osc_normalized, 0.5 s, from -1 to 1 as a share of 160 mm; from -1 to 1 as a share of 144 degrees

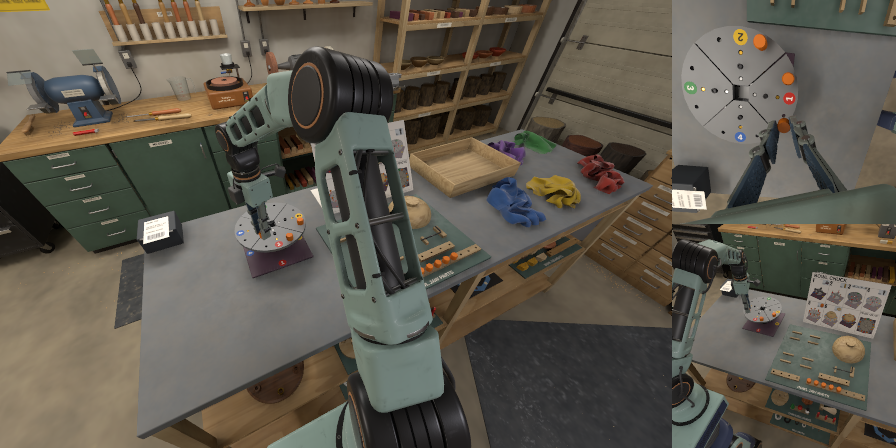R 581 54 181, 0 0 -100, -93 -36 0, 21. Base. Camera -5 99 715, 66 -31 -68, -43 -90 0

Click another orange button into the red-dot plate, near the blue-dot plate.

[0.005, -0.003, -0.207, 0.000, 0.000, 0.000, 0.85, 0.000, 0.000, 0.000]
